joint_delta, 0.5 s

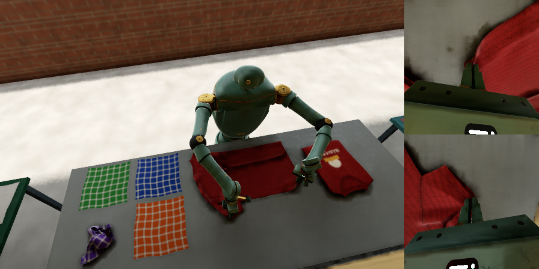R joints 105 22 -106 56 -111 75 -77, 720 -206 845, 30 0 -95, 95 3 30, 4. L joints 91 39 -82 84 115 -108 36, 586 238 832, 0 1 -100, -68 -73 0, 4. Torso joints 222. Base. Camera 1024 -358 1955, -62 5 -78, 13 99 -4

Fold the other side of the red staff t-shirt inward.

R497502502500497489502501 L500500500500499500500502 B500500500
